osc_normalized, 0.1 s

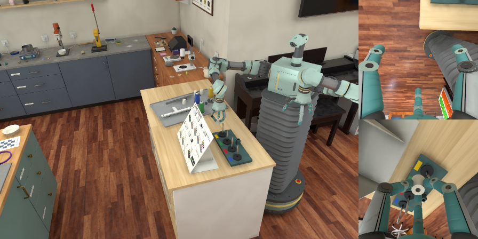R 499 -278 178, 1 -2 -100, -87 50 -2, 24, tips 0 -20 146, 17 10 146, -18 10 146. L 404 205 377, 0 0 -100, 0 -100 0, 142, tips 0 82 147, 71 -41 147, -71 -41 147. Base. Camera 1721 605 1232, -57 -59 -57, -70 72 -5

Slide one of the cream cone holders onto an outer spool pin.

[0.055, 0.134, 0.030, 0.000, 0.000, 0.000, 0.86, 0.000, 0.000, 0.000, 0.000, 0.000, 0.000, 0.000, 0.000, 0.000, 0.000, 0.002, 0.000, 0.000, 0.000, 0.000, -1.00, 0.000, 0.000, 0.000, 0.000, 0.000, 0.000, 0.000, 0.000, 0.000, 0.000, 0.000, 0.000]
